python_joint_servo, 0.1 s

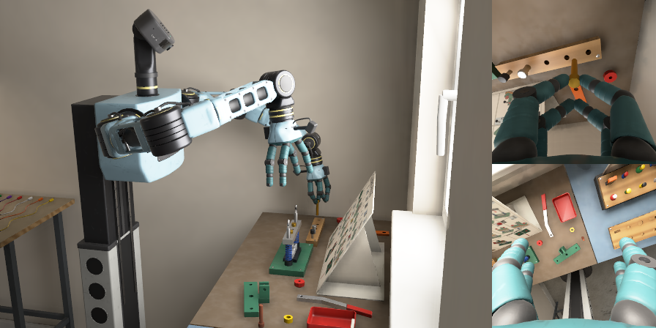R joints 105 44 -86 97 -87 100 -18, 513 -197 1192, 16 -6 -98, -34 -94 0, 112, tips 19 -66 131, 19 66 131, -19 66 131, -19 -66 131. L joints 81 71 -108 75 -83 52 78, 504 488 899, 20 -5 -98, 25 97 0, 10, tips 18 13 130, 19 -13 131, -19 -5 128, -19 6 128. Torso joints 789. Base. Camera 754 -1502 1581, -25 93 -26, 97 26 -2
right.servo_j([1.836, 0.775, -1.503, 1.685, -1.522, 1.748, -0.313])
right.gripper.move(0.112)
right.move_thumb(0.019, -0.066, 0.131)
right.move_index(0.019, 0.066, 0.131)
right.move_middle(-0.019, 0.066, 0.131)
right.move_ring(-0.019, -0.066, 0.131)
left.servo_j([1.411, 1.233, -1.887, 1.305, -1.454, 0.902, 1.359])
left.gripper.move(0.010)
left.move_thumb(0.018, 0.013, 0.130)
left.move_index(0.019, -0.013, 0.131)
left.move_middle(-0.019, -0.005, 0.128)
left.move_ring(-0.019, 0.006, 0.128)
torso.move(0.789)
base.move(0.000, 0.000, 0.000)

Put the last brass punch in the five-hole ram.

right.servo_j([1.835, 0.774, -1.503, 1.683, -1.523, 1.747, -0.314])
left.servo_j([1.510, 1.277, -1.873, 1.597, -1.617, 1.005, 1.628])
left.gripper.move(0.000)
left.move_thumb(0.018, 0.003, 0.126)
left.move_index(0.019, 0.004, 0.122)
left.move_middle(-0.019, 0.004, 0.123)
left.move_ring(-0.019, -0.003, 0.123)
